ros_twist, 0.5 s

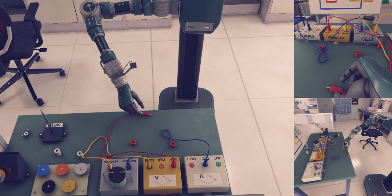R 505 -235 37, 2 61 -79, 100 -3 0, 11, tips 15 28 124, 15 65 125, 6 44 74, -10 41 65, -22 39 59. Base. Camera 1321 -95 1039, -66 -9 -75, -9 100 -4

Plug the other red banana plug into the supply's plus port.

twist: {linear: {x: 0.001, y: 0.009, z: -0.037}, angular: {x: 0.00, y: 0.00, z: 0.00}}
gripper: {position: 0.005}
thumb: {thumb_x: 0.001, thumb_y: 0.007, thumb_z: -0.001}
index: {index_x: 0.000, index_y: -0.009, index_z: 0.000}
middle: {middle_x: 0.000, middle_y: 0.000, middle_z: 0.000}
ring: {ring_x: 0.000, ring_y: 0.000, ring_z: 0.000}
little: {little_x: 0.000, little_y: 0.000, little_z: 0.000}
cmd_vel: {linear: {x: 0.000, y: 0.000}, angular: {z: 0.000}}
